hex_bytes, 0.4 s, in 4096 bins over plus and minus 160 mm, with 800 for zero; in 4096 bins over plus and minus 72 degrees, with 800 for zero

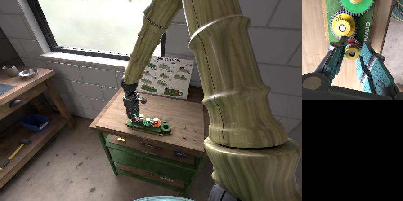R -108 586 564, 0 100 -1, -49 -1 -87, 29. Base. Head -29 40. Camera 675, 0 64 77, 100 0 0

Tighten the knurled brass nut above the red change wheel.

7FE7FB7B67FF7FF78BBE5800800800800800
